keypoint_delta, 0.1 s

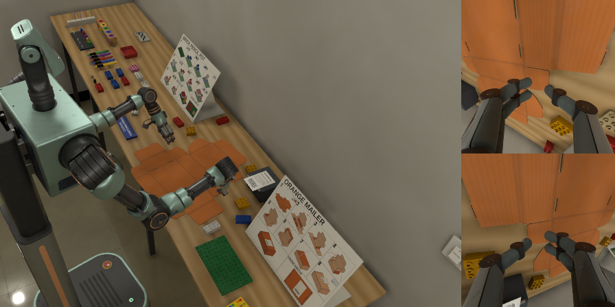R 25 1329 1182, -14 90 42, -63 -40 66, 19, tips 0 -19 146, 12 18 147, -12 18 147. L -205 1329 1461, 39 90 -22, -53 41 74, 20, tips 0 19 145, 12 -18 147, -12 -18 147. Base. Camera 2158, 4 69 72, 100 -6 0

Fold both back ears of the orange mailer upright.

R513512514488500504484491508t500500500i500500500m500500500 L516512510500500488504491483t500500500i500500500m500500500 B500500500
